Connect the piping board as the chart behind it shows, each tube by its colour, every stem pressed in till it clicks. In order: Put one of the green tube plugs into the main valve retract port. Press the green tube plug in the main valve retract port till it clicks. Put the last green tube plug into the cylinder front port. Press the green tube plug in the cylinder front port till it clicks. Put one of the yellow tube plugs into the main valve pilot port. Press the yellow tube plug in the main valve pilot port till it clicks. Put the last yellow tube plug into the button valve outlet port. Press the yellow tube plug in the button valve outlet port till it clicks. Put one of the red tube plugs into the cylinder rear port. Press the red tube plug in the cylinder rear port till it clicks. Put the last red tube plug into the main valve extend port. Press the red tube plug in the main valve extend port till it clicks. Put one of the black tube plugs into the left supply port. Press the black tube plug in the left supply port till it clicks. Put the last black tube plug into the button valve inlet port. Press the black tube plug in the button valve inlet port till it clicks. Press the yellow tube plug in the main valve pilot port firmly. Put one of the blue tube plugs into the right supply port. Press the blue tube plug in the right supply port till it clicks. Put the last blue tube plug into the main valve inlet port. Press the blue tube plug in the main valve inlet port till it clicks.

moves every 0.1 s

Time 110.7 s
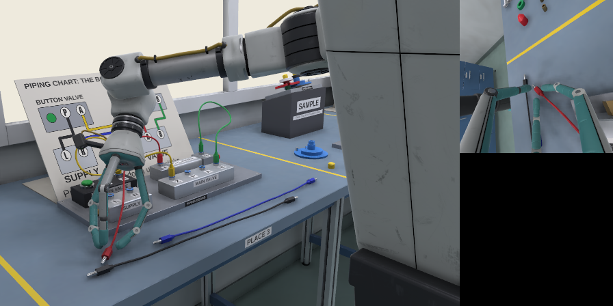C517 R447590415494576436507565576026t500481700i517509700m483510700e534506432

R500507493t500505499i494497498m505497498
R500504495t500511496i486493495m513492495
R500502497t500503500i497499500m503498500
R500502499t500504499i494497498m506497498
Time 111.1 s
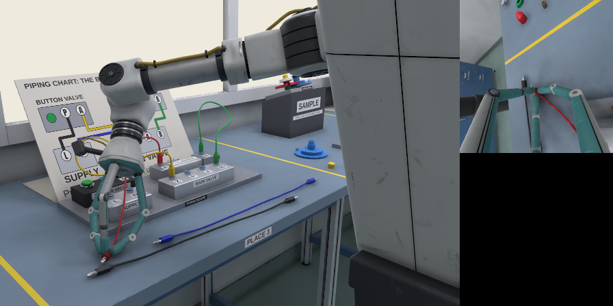C517 R447592413494576436507565576008t500490697i509504698m490504698e534507432

R500501499t500510496i485492494m515493494
Rt500516493i479489490m521490490
Rt500508497i483493493m517493493
Rt500504499i485495494m515495494
Rt500509496i478491490m522491490
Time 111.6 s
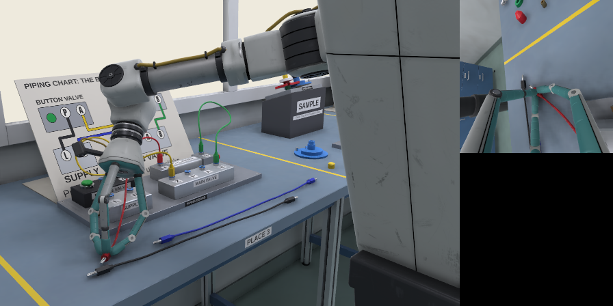C517 R447593414494576436507565576002t500496695i508502697m491502697e534507432

Rt500511496i477490489m523490490
Ri476490489m524490489
hold
hold
Rt500510496
hold
R500500499
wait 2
R501488501
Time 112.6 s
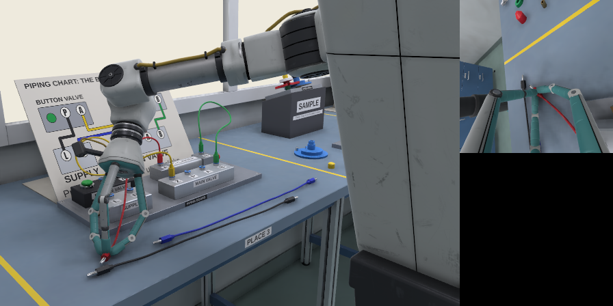C517 R447593414494576436507565576001t500497695i508502697m491502697e533507431

R503476504501500500500
R507461512506500500500
R511454519511499500500
R514456524517498500500e522462517
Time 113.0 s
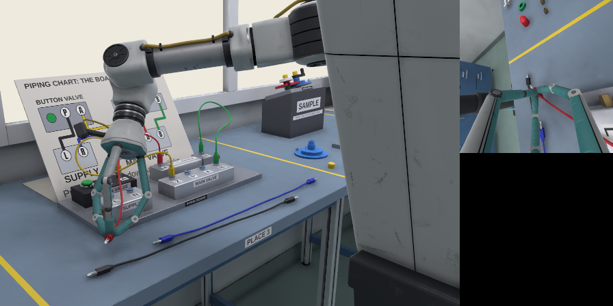C517 R448583418494580440507560579001t500497695i508502697m491502697e538501435

R515462527520498500500
R515468528523497500500
R516472528524497500500
R516475529525497499500
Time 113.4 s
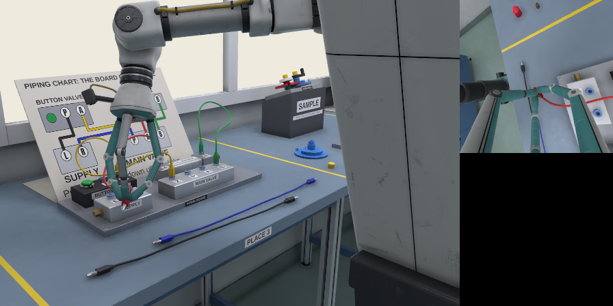C517 R454573429495592462504539592001t500497695i508502697m491502697e546489440

R517478530525497500500
R517480530525497500500
R518483531525497500500
R518484532525497500500
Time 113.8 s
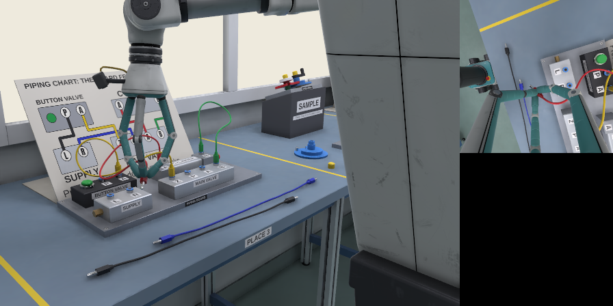C517 R460567442496599489501511599001t500497695i508502697m491502697e553481442

R517486532525497500500e519486503
R518488532525498500500e518488502
R518490532525498500500e518492502
R518492533525497500500e518496502
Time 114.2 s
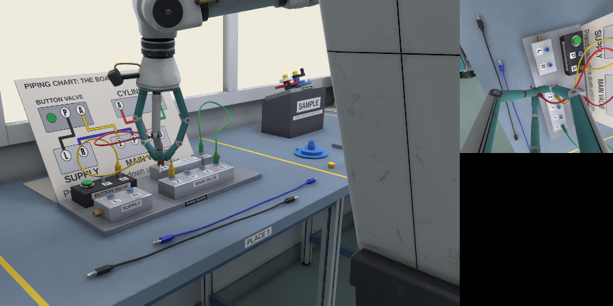C517 R465563453496599515499485599001t500497695i508502697m491502697e560476443

R518495533525497500500e517499501
R519496534525497500500e517502501
R519497534525497500500e516504501
R520502534525497500500e516509501
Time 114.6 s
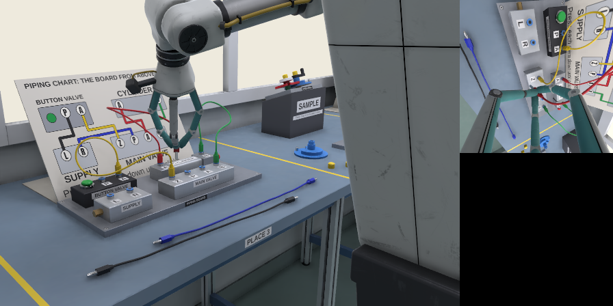C517 R472561469495589545495455589001t500497695i508502697m491502697e565476443

R519504536525497500500e516512501
R520508539524497500500e517516500
R522513541521498500500e517516500
R520518538516498500500
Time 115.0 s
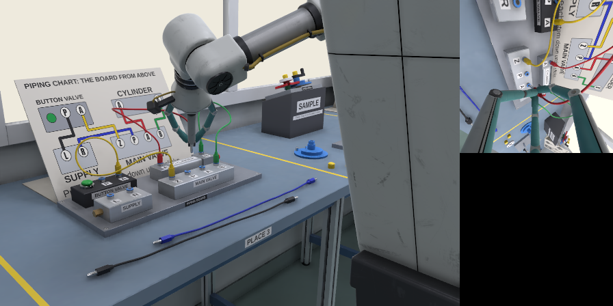C517 R479563484493574567492432573001t500497695i508502697m491502697e570481443

R516522530510499500500
R510522519
R505520510
R503513504
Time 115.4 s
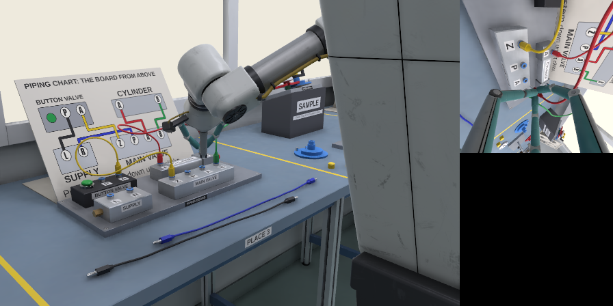C517 R483569492493568573492427567001t500497695i508502697m491502697e572486443

hold
hold
hold
hold
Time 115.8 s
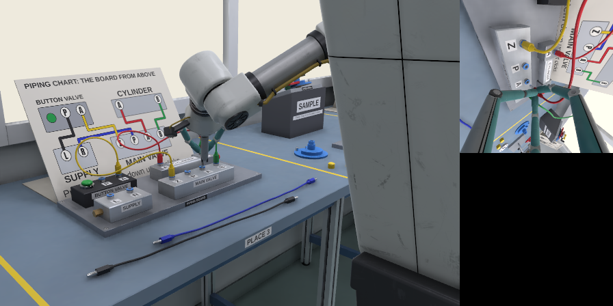C517 R483572493492568573492426567001t500497695i508502697m491502697e573487443

hold
hold
hold
R499498499
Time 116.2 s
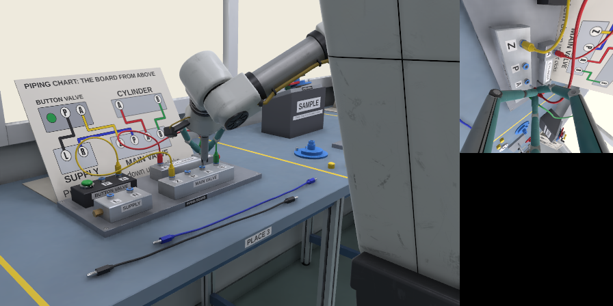C517 R483572493492568573492426567001t500497695i508502697m491502697e573487443

hold
hold
R500498498
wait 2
R500499498501500501500
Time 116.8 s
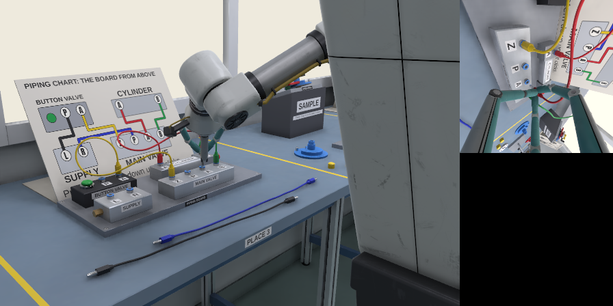C517 R483572493492568573492426567001t500497695i508502697m491502697e573487443

R500502498
R500504497501500501500
R500505498
R499505498
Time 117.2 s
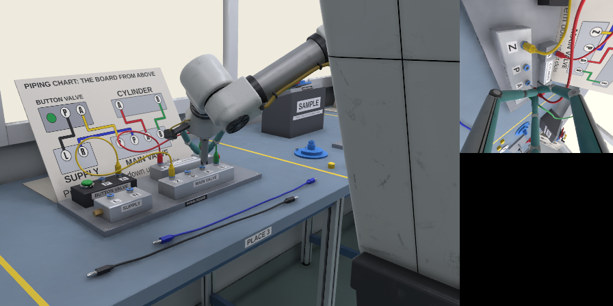C517 R483573493492567574493426567001t500497695i508502697m491502697e573488443

R500506498e499502499
R500506498e499502499
R500506498e499503499
R500506498e499503500
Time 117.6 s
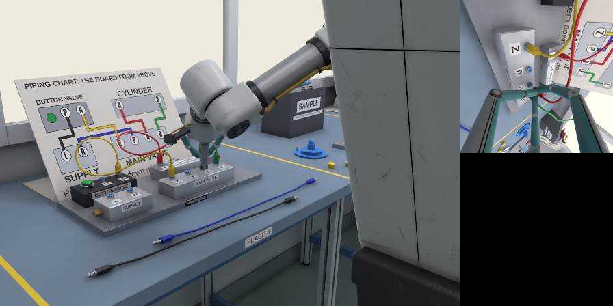C517 R483575493492567574493426567001t500497695i508502697m491502697e572488443

R500505498
R500505497
R500505498
R500505498
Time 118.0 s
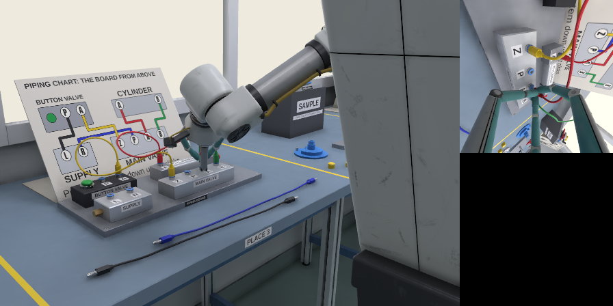C517 R483576493491566574493425566000t500498694i508502697m491503697e571489443

hold
R501504498499500500500
hold
hold
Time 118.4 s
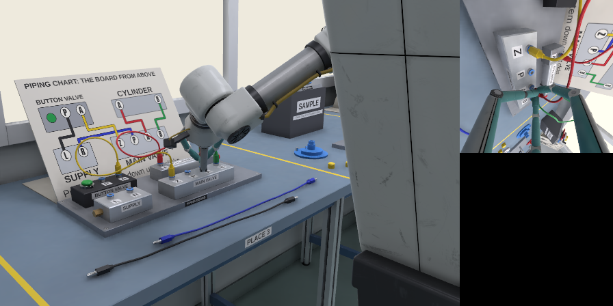C517 R483577492491566574493425566000t500499694i509503698m491504697e571489443

R502503499i476488488
R502504500
hold
hold
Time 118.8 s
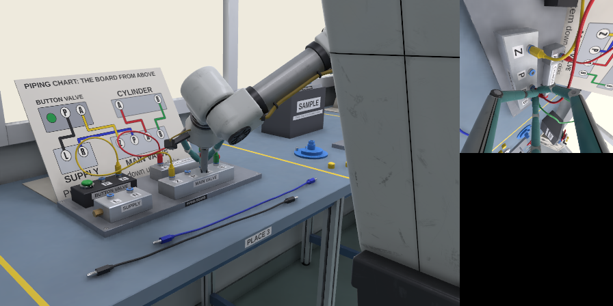C517 R483578493491567574493425566000t500499694i508503697m491503697e571490443

R501502498
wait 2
R501501498500500500500t500506498i478490490m521490490
R500498499499500500500t500498502i489496496m511495496
R500495501492500499500t500489505i500502501m500502501
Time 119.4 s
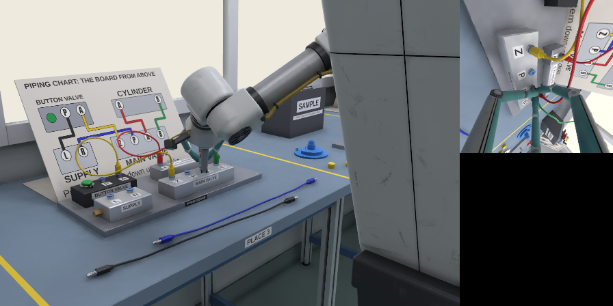C517 R483577493491567574493425566001t500498695i508503698m491503697e572490443

R500491504484500498500t500487505i505505502m496505502
R500488506479500497500t500489503i506506502m495505502
R499486507476500497500t500496501i505505502m496504502e503476501
R499486506475500497500i502504501e498476501
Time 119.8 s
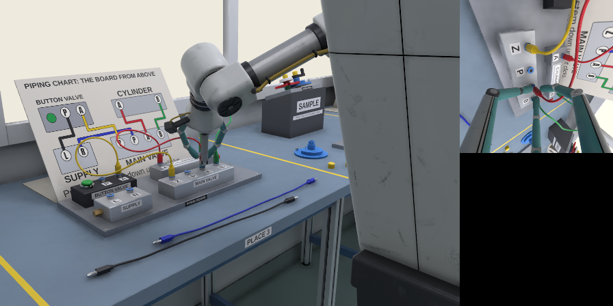C517 R483576494493578562491438578018t500485699i514507700m487508699e573484443

R499487505476500497500i500501500m501500500
R498491502483500498500i499499500
Ri499499499m501499499
hold
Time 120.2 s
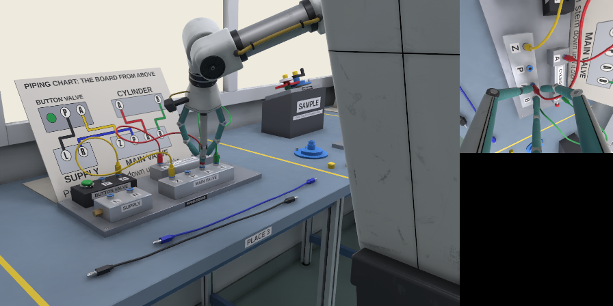C517 R483574494496592540490460591018t500485700i513508700m487508700e571479443

R500497499499500500500i500499500
hold
hold
hold
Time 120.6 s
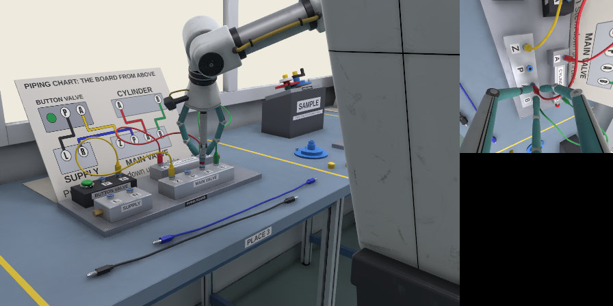C517 R483574494495592539490461591017t500485700i513507700m487508699e571479443

Ri500501500
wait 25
Rt500502500i498499500m501499500
Rt500505500i495497500m504498500
Rt500505500
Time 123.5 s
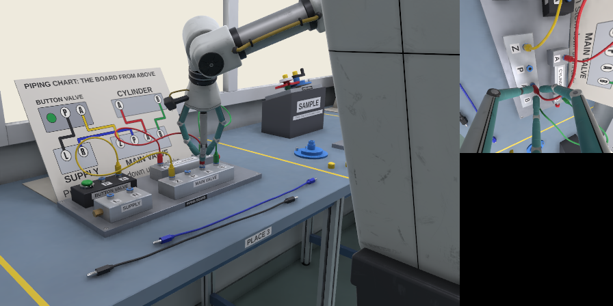C517 R483574494495592539490461591013t500487700i511506700m488507699e571479443

Rt500505500i495497500m504498500
Rt500505500i495497500m504498500
Rt500505500i499500500m499500500
R500501498t500506498i492496497m507496498
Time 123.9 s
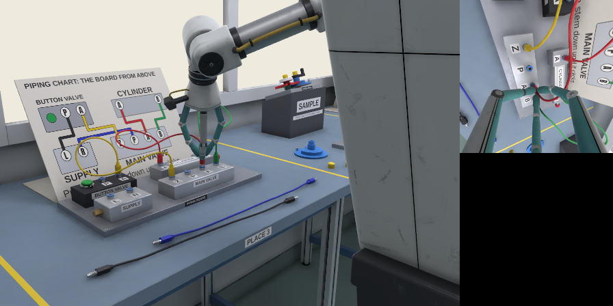C517 R483574494495592539490461591006t500492700i508505701m490506700e571479443

R500504499t500512495i484491493m515491494
R500506499t500508497i488493495m511494496
R500508499
R501511499i488493495m511494496
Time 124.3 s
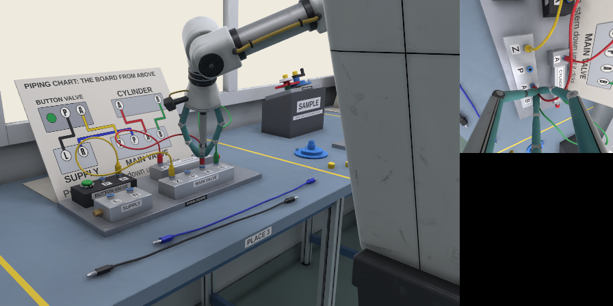C517 R483574494495592539490460591001t500497698i507505700m492505699e571479443

R501512500t500505498i487492494m512493495
R501512500t500506498i485490494m514492495
R501512499t500507498i484490493m515491494
R502513499t500508497i483489492m516490493
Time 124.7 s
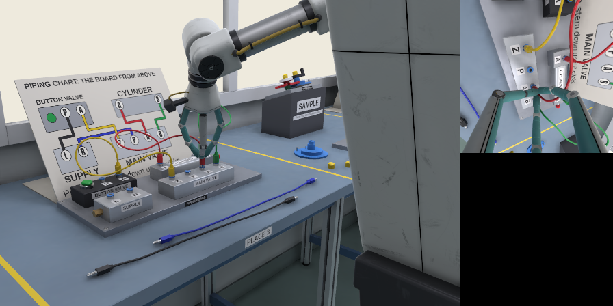C517 R483574494495592540490460591001t500498697i507505700m492505699e571480443

Rt500509497i482488492m518489493
R502513500t500510496i480487491m519488492
R502512500t500511496i479487490m520488491
R502511499t500512495i478486489m521487490
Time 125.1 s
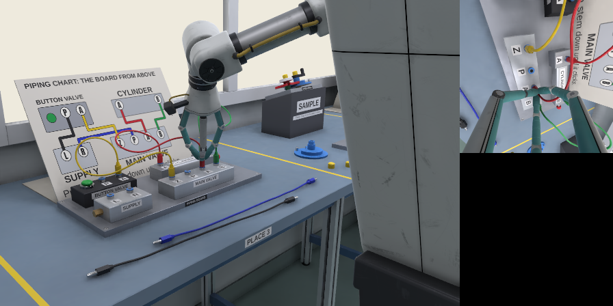C517 R483576494495592540490460591000t500498697i506505699m492505699e571480443

R502512499
R502513499
hold
R502514498
hold
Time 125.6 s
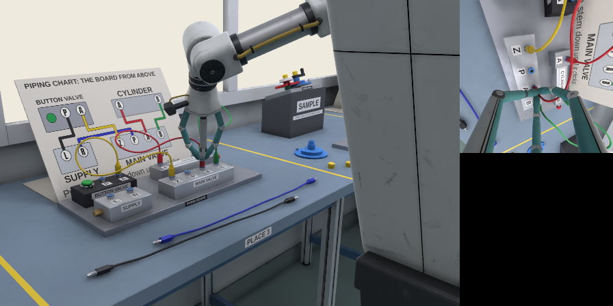C517 R483576493495591540490459591000t500498697i506505699m492505699e571481443

hold
hold
R503515498
hold
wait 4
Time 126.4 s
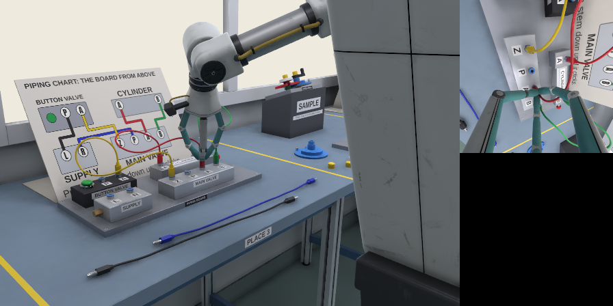C517 R483576493495591541490459591000t500499696i506505699m492506698e571481443

R501497499t500510497i480486491m520487492
R502493498t500501499i490492495m511493496
R503490497t500488502i503500499m498500499
R503485494t500483502i509506500m492505500
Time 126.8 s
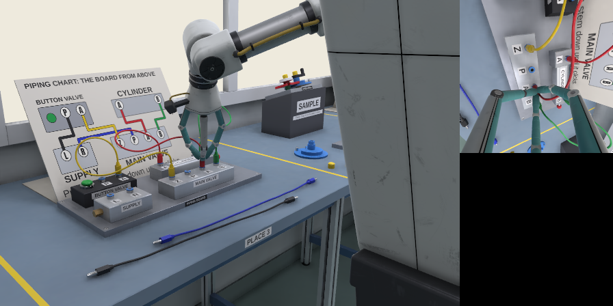C517 R483575493496592539490461591005t500492698i508503698m492504698e572480443

R502477488t500485503i510508501m490507502
R500471482500499500500i509507502m493504502
R498470479500492499500i503502501m498501501
R498472478499483499500e516486499
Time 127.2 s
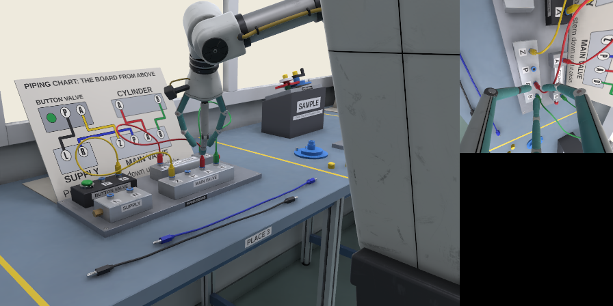C517 R483567489494592539488461591027t500481700i518511700m483510700e575477443

R498478482499475498500i499499500e520487498
R498483487498469498500e520489498
R497488489498466498500i499499500
R496490491498465498500
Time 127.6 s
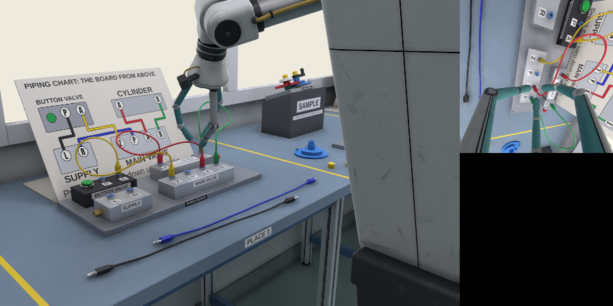C517 R482561483483593533454463580026t500481700i517510700m483510700e581473443

R494491491498465498500
R493492492498465498500
R491494493498464497500
R490496494498464498500e500495500
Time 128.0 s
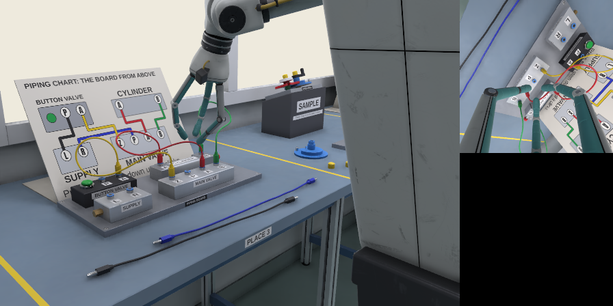C517 R479559481475594523427466560025t500481700i516509700m483510700e585472442

R489499495498464498500
R489502495499464498500
R488505496499464498500
R488509497499466498500
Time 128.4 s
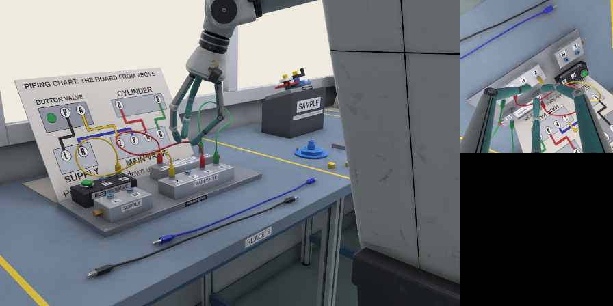C517 R475560478470595508407469520025t500481700i516509700m483510700e582471442

R488513498499475498500
R489515498499485499500
R493511498
R497506498
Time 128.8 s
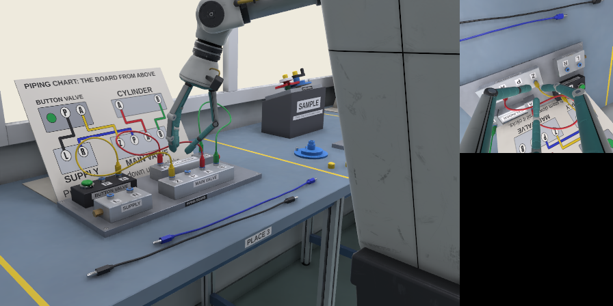C517 R472565478470596502405470504025t500481700i516509700m483510700e577474443

hold
hold
hold
R497508499e495501500
R493516499
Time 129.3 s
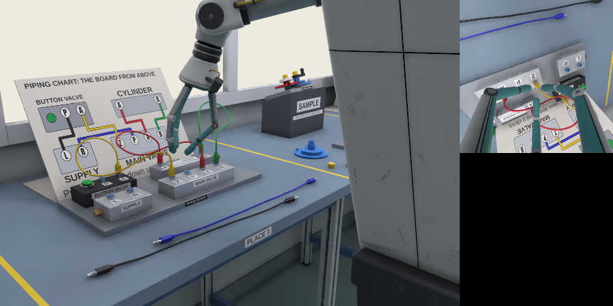C517 R471565478470595502405470504025t500481700i516509700m483510700e576474443

R491523499500499501500
R490525499
R491524499
R493520499
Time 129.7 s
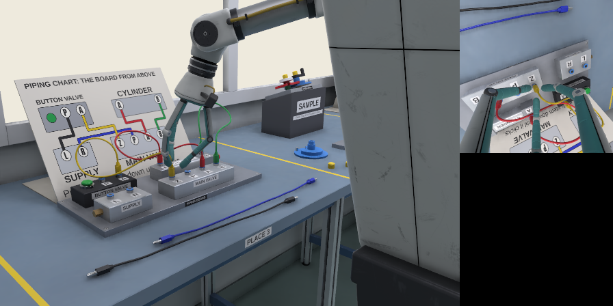C517 R468574478470595501405470503025t500481700i516509700m483510700e572477443

R495513498
hold
hold
Rt500504500i497498500m503498500
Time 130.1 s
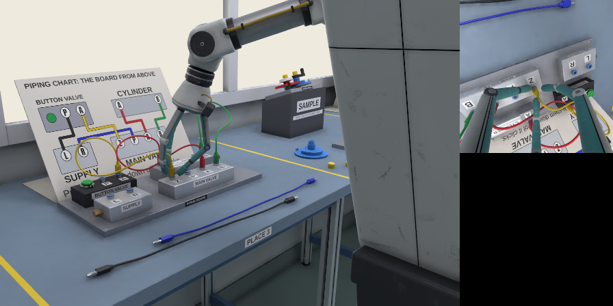C517 R467578478469595501405469503025t500481700i516509700m483510700e570479443

Rt500506500i495497500m505497500
Rt500506500i495497500m505497500
Rt500505500i495497500m505497500
Rt500505498i494497498m506497498
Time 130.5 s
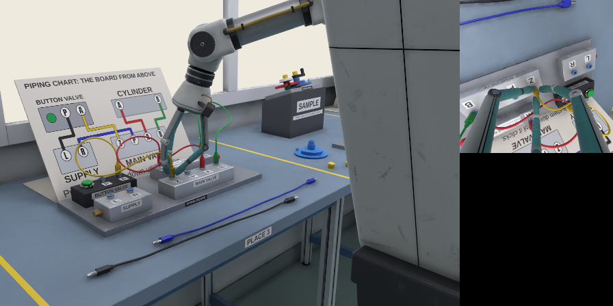C517 R467578478469595501405469503012t500488700i511506700m489506700e570479443

Rt500510496i489494495m512493495
Rt500508497i492495496m509495496
R500498499i492495497m509495497
Rt500509498i490494497m511494496
Rt500509497i490494496
hold
Rt500508498i492495497m509494497
Rt500507498i493496497m508495497
R500498498500503500500t500506498m507495497
R500498498500509500500t500505499i494497498m506496498
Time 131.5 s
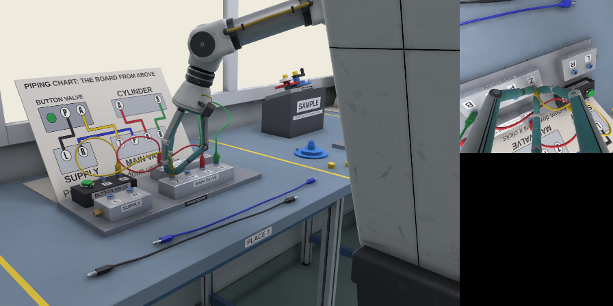C517 R467578478470595501405470504008t500490699i509505699m490506700e570479443

R500498497500515500500i495497498m505496498
R499498497500520500500
R499499496500523500500e500497500
R499499496501525500500t500505498i495498498m504496498
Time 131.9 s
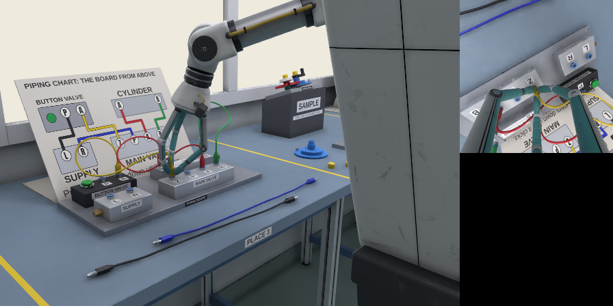C517 R467578478471595507408470523009t500489700i510504699m491507700e571479443

R499499496501525500500t500504499i496499499m503496499
R499499496500526500500t500503499m503497499
R499499496500526501500
R498499496500526500500i496500499m502497499
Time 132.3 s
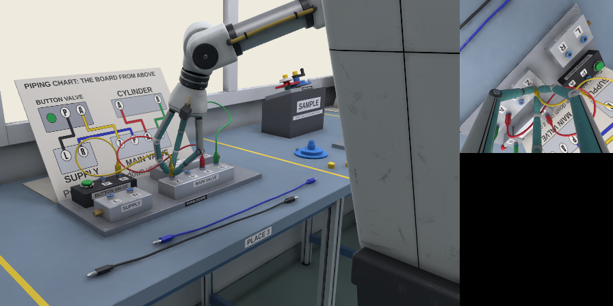C517 R467578478474595516419470549010t500489700i510504700m491507700e570478443

R498499497500521500500i497500499
hold
Rt500502499m501497499
hold
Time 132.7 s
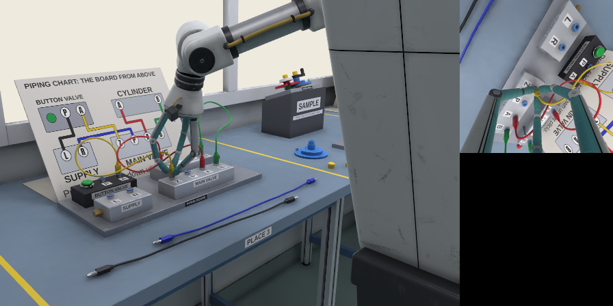C517 R467578478478595520429470563010t500489700i511505699m491508700e568479443

Rt500503499i496499499m502496498
Rt500506498i493498498m505494497
Rt500508498i491496497m508493497
Rt500512496i486493495m513490495
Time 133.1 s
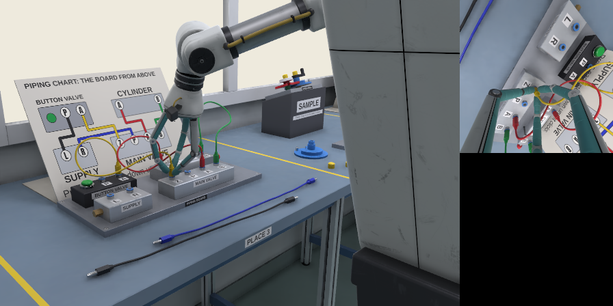C517 R467578478478595520429470564009t500489699i510504699m491507699e568479443

R500498499501501500500t500515495i482491493m517488493
R500498498501506500500e497498500
R499499498500512500500
R498499497500518500500i482492492
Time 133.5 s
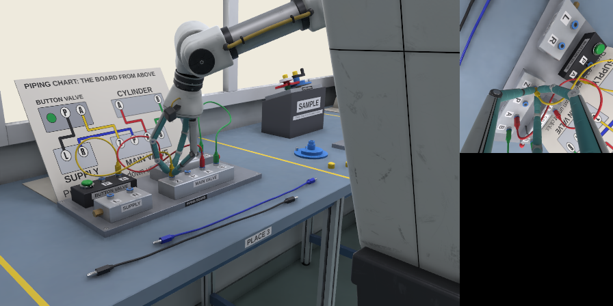C517 R467578478479595522433470567008t500490699i510504699m492507700e567479443

R498499497500522500500
R498499497501523500500i481491492m517487492
R498499498501524500500i482492492m515488492
R498499498500524500500i481491492m517487492e485502499
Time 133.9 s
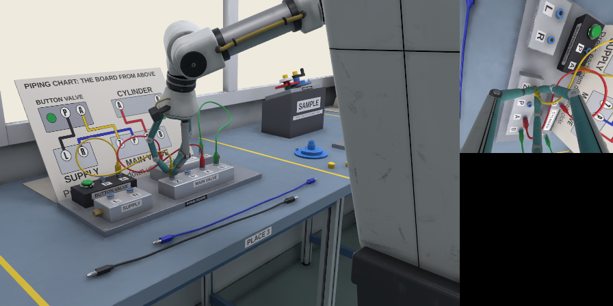C517 R467578478485595527452470582008t500490699i510504699m492507700e563479443

R498499498500523501500
R499499498500516500500i482492493m515488493
Ri480492492m516487492
Ri482492492m515487492
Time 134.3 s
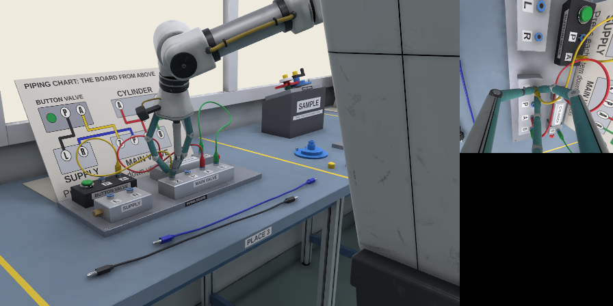C517 R467578478491595529470470590008t500490699i510504699m492507700e560480443

R500499499
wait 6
Rt500507498i491496497m508494497
R500498499t500499500i500500501m500500501
R501492497500500499500i501500500m499500500
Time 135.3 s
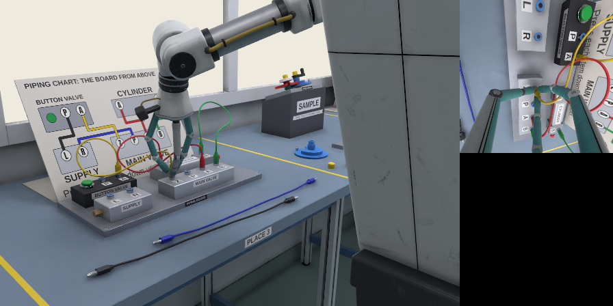C517 R467578478491595529470470591008t500490699i510504699m492507700e559480443

R501484494t500499500i501501500m499501500
R500474488t500498500i501501499m498501499
R496466482t500497500i501501499m498501499e502484500
R485465474502500501500t500493500i505503500m494502500e493484499
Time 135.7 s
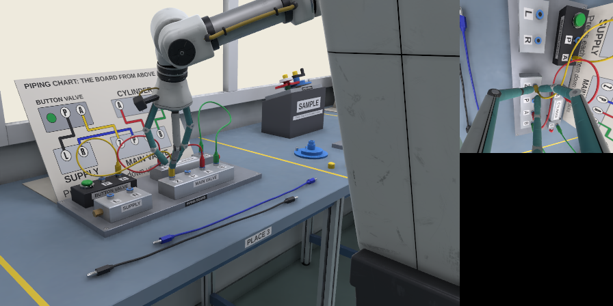C517 R467571475492595529470470591014t500487699i512505699m489509700e560476443

R472469467505500502500t500503500i497500500m502496500e483484497
R459478463509500503500
R450488464512500504500t500505500
R444499469513500504500t500505500i496498500m505497500
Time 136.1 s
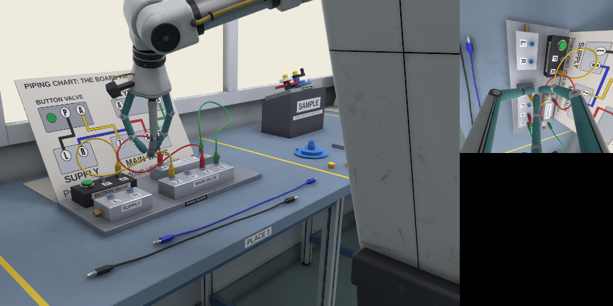C517 R457563466489593535471463588009t500489699i510506699m491506700e552473441

R441506476513500504500t500505500i496498500m504497500e444511485
R439511485514500505500t500505500i496498500m505497500
R439515492514500505500t500505500i496498500m504498500
R442518501513500505500t500504500i496498500
